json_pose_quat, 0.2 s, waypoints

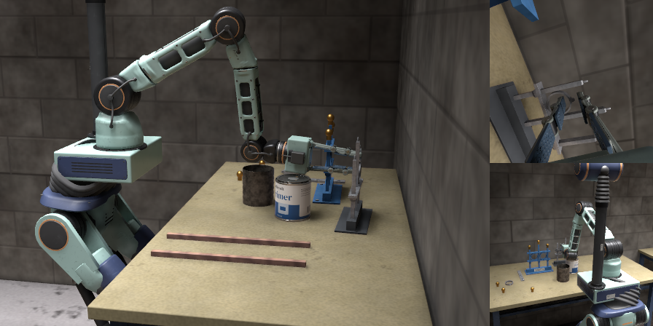R 679 51 155, 99 -9 -8, 8 1 100, 30. Base. Camera 675 -1596 533, -17 96 -23, 98 18 0
{"arm": {"position": [0.679, 0.051, 0.155], "rotation": [0.506, 0.540, 0.498, 0.453], "gripper": 0.030}, "base": [0.000, 0.000, 0.000]}

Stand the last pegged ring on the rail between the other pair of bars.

{"arm": {"position": [0.662, 0.052, 0.157]}}
